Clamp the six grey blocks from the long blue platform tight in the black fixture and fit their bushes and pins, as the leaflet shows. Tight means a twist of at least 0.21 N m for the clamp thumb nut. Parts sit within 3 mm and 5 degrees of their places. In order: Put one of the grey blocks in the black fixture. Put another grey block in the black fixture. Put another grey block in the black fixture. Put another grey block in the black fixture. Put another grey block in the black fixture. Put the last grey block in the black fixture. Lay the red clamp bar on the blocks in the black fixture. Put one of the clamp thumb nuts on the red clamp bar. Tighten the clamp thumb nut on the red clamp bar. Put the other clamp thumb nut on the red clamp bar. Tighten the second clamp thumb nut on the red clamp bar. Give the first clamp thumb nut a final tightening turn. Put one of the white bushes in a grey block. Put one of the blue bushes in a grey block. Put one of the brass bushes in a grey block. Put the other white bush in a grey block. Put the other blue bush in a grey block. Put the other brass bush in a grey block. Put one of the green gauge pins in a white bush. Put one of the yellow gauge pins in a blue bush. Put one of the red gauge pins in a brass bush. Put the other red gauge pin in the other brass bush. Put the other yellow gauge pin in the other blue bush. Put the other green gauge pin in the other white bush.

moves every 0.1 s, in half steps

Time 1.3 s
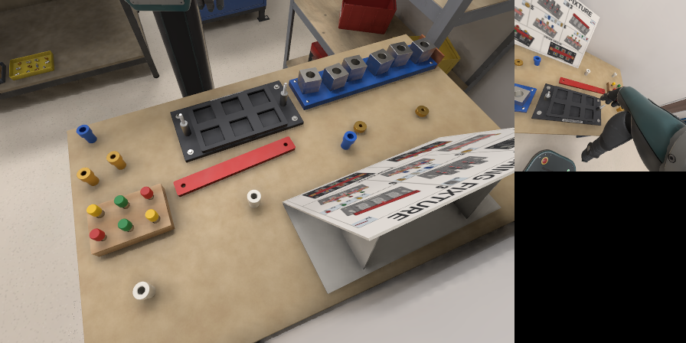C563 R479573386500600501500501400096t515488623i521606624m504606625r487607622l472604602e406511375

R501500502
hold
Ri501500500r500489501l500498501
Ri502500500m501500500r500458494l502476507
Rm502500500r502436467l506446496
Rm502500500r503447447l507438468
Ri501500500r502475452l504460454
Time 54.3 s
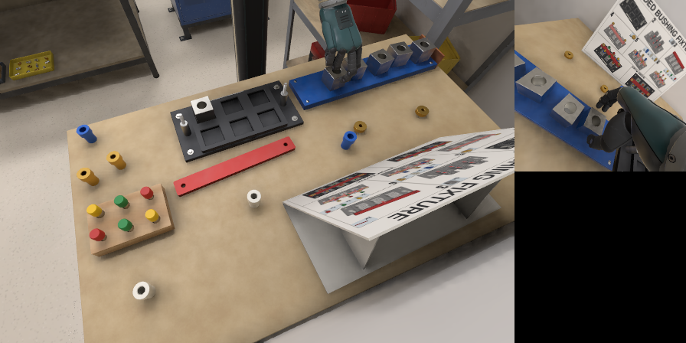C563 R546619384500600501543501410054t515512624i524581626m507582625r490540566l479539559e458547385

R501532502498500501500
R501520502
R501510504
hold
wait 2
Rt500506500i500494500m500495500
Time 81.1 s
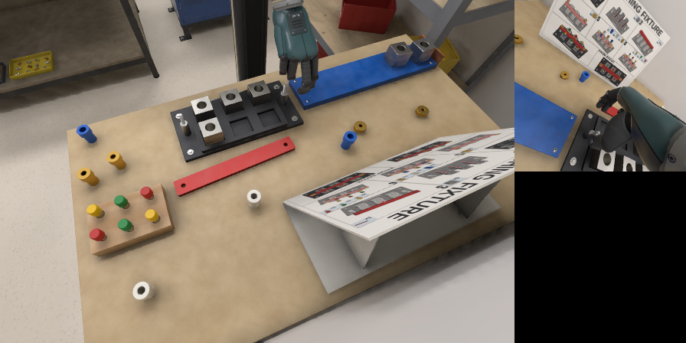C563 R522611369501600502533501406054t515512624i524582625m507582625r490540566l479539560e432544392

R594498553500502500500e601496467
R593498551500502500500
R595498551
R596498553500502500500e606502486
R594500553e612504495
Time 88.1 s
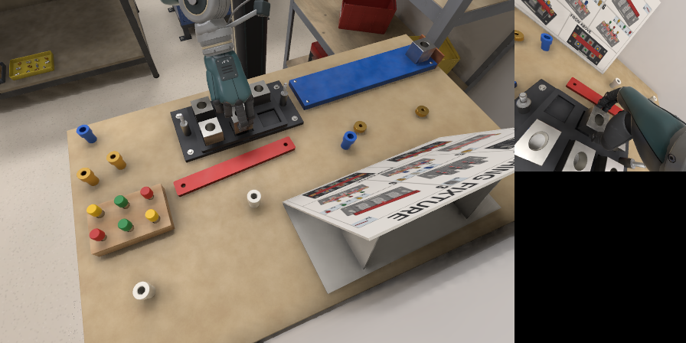C563 R487621348500600501537501407038t515521624i524573625m507574625r490543556l478542551e406557410

hold
Rt504533489i498483496m499484494
Rt504534489
R503496503
hold
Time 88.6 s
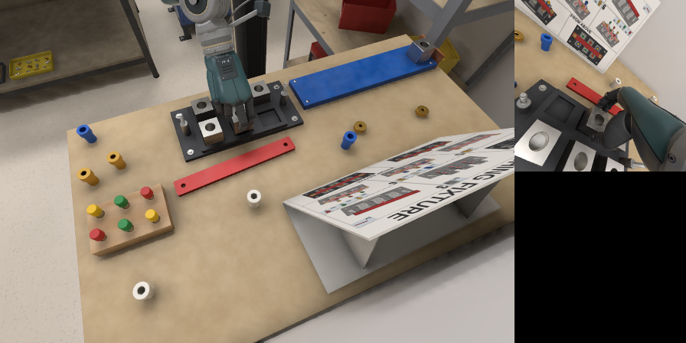C563 R488620348500600501537501407038t515521624i524574625m507574625r490543556l478542551e406557410

hold
hold
R501500504502500499500
R501504504504500499500
R501506502
R501506502502500499500
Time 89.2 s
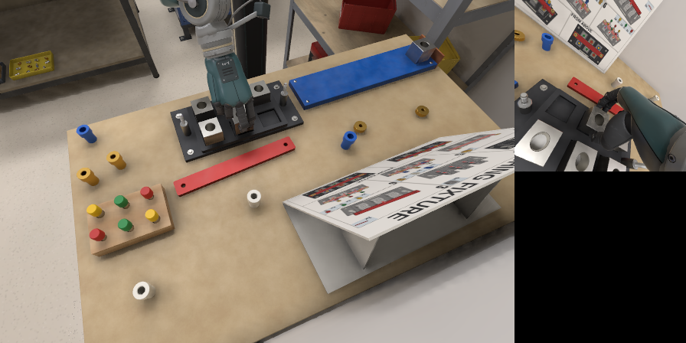C563 R488622348501600503537502407038t515521624i524574625m507574625r490543556l478542551e406558409

R499504503
R499504503
R500504500
R503504501
R501506504
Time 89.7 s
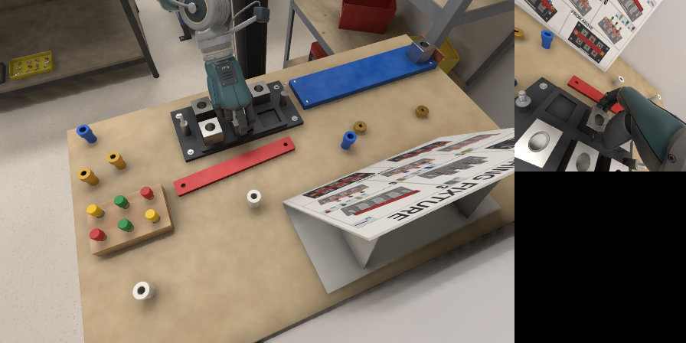C563 R488624348501600503537503407038t515521624i524574625m507574625r490543556l478542551e407558409

R501506504
R501506504
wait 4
R501500502t502523494i499488498m499489497
Rt500506499i500497499m500497499
Rt500499500i500501500m500501500
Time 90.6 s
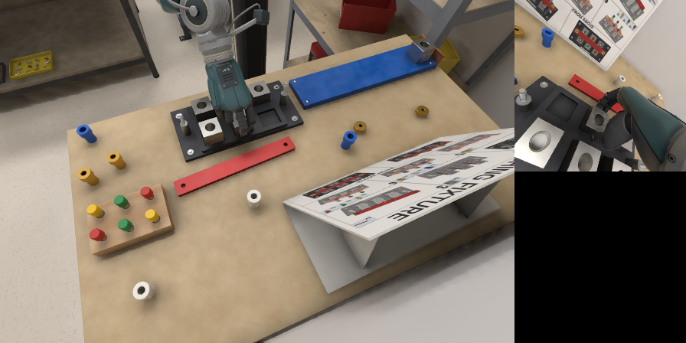C563 R488625348501600503537502407038t515520624i524574625m507574625r490543556l478542551e407559409

Rt500499500i500502500m500502500
Rt500499500i500502500m500502500
Rt500499500i500503500m500502500
Rt500493500i500506500m500506500r500499502l500499501
Rt500492499m500506500r500500504l501497503
Rt500495500m500504500r500499504l501498505
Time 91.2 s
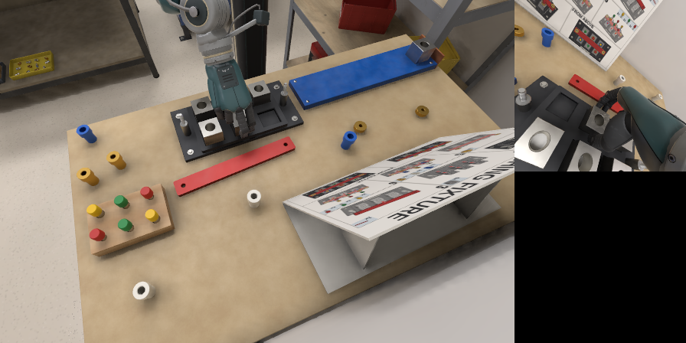C563 R488625348501600503537503407052t515513624i524580625m507580625r490542558l478540552e407559409

Rr500497504
R501492504t500501500r500498504
R501474504r500499504l500501503
R510454509500496500500r500500504
R535440518500486500500r500500502l500500502
